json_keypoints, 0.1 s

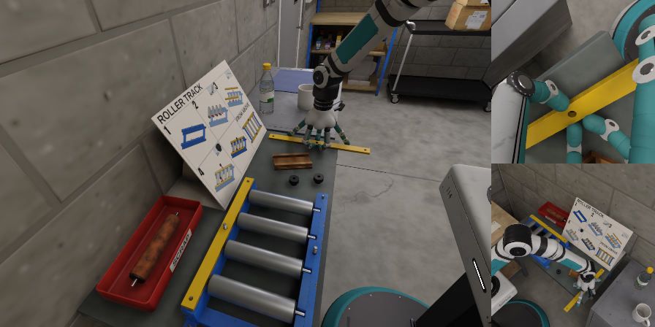R 458 -343 1, 1 0 -100, 0 100 0, 24, tips 0 -20 132, 102 -33 139, 10 17 132, -10 17 132, -104 -34 137. Base. Camera 425 426 527, 29 -72 -63, -94 -34 -5
{"arm": {"points": [457.1, -343.2, 121.1, 457.9, -365.4, 1.1, 457.8, -321.4, 1.0], "thumb": [0.0, -20.4, 131.7], "index": [101.6, -32.9, 138.7], "middle": [10.4, 16.8, 131.9], "ring": [-10.4, 16.8, 131.9], "little": [-104.1, -33.7, 136.8]}, "base": [0.0, 0.0, 0.000]}

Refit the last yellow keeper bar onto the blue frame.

{"arm": {"points": [457.8, -343.7, 121.1, 457.4, -358.2, 1.0, 457.4, -328.9, 1.1], "thumb": [0.0, -11.9, 126.2], "index": [98.6, -32.1, 140.4], "middle": [7.7, 8.8, 127.3], "ring": [-7.6, 9.8, 127.3], "little": [-100.9, -32.3, 139.4]}, "base": [0.0, 0.1, 0.000]}
